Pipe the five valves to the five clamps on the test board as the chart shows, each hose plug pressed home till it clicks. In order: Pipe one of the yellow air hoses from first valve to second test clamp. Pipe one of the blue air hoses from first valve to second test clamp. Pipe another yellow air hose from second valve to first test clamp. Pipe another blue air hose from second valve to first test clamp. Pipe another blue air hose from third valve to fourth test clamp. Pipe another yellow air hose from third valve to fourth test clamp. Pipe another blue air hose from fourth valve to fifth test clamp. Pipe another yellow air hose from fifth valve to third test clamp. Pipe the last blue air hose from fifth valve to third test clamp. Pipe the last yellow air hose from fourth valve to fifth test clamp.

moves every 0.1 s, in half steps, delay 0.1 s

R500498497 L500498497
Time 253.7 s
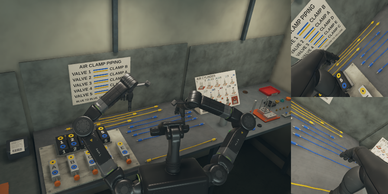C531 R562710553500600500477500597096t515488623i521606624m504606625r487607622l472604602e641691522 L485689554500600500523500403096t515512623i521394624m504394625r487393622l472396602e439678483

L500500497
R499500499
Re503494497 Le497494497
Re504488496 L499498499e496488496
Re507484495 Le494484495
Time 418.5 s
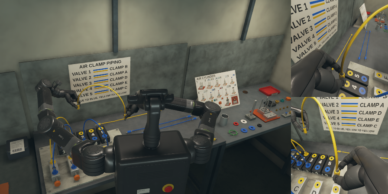C531 R482706549442579479465500594002t515535624i515559626m506545562r490543556l478542550e597685531 L408706569556579474458500409002t515464624i516440626m507455563r490457556l478458551e396687491

B484548467
B485543470
B487537474
B489531478
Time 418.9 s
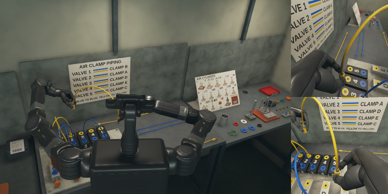C531 R473706541440579485475500597002t515535624i515559626m506545562r490543556l478542550e586685512 L402706569553579468449500414002t515464624i516440626m507455563r490457556l478458551e382687492

B491526482
B493519486
B495513491
B497507495
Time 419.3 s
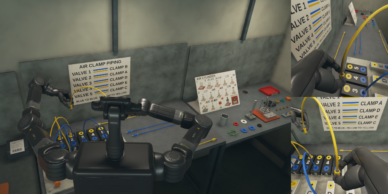C531 R468706537439579488481500598002t515535624i515559626m506545562r490543556l478542550e579685501 L398706569551579465444500417002t515464624i516440626m507455563r490457556l478458551e374687494

hold
hold
hold
R500498497 L500498497499500499500
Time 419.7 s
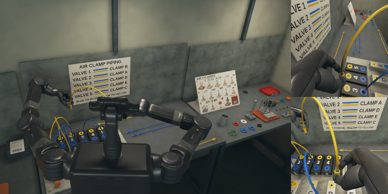C531 R468706536439579488481500598002t515535624i515559626m506545562r490543556l478542550e578685499 L398706569550579465443500418002t515464624i516440626m507455563r490457556l478458551e373687494

hold
hold
hold
hold
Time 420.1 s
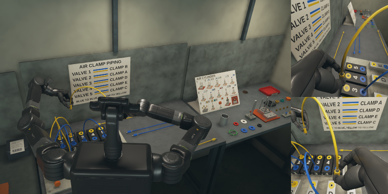C531 R467706536439579488481500598002t515535624i515559626m506545562r490543556l478542550e577685500 L398706569551578464443500418002t515464624i516440626m507455563r490457556l478458551e373687494

hold
hold
hold
Rt500518494i503482494
hold
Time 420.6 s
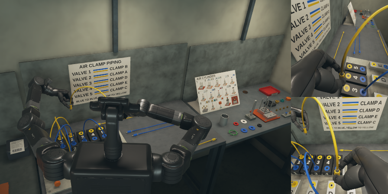C531 R467706536439579489481500598002t515535624i515559626m506545562r490543556l478542550e578685500 L398706569551578464443499418002t515464624i516440626m507455563r490457556l478458551e373687494

L503498497
R503512497 L503508497
R500530497 L501522496
R500556497 L500542497
